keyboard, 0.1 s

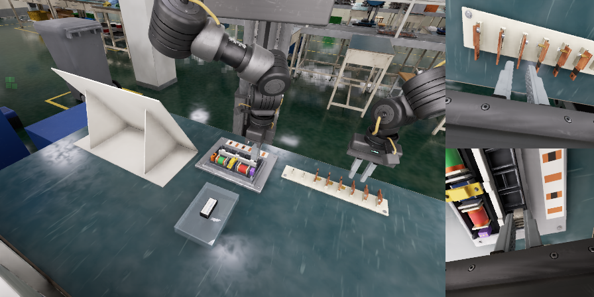R 123 456 542, 0 100 0, 47 0 88, 13. L 409 443 444, 0 100 0, -88 0 47, 20. Base. Camera 502, 2 62 78, 100 -3 0

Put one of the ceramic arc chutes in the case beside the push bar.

R> a1 f1 w1 x13
